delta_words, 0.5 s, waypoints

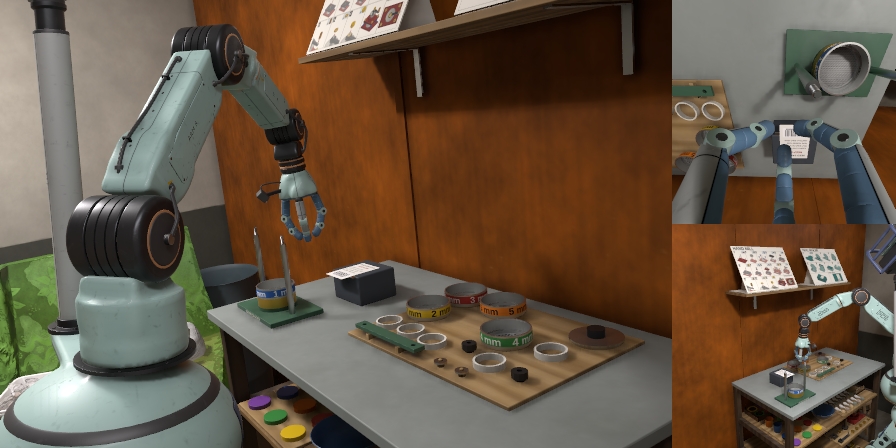R -103 295 1415, 8 100 4, -3 -4 100, 26, tips 0 -21 147, 18 10 147, -18 10 147. Base. Camera 498, -2 19 98, 99 12 0

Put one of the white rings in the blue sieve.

R right 89 down 69 near 62 tipnear 1 ccw 2 tipleft 3 close 17t500507497i489494495m509494495
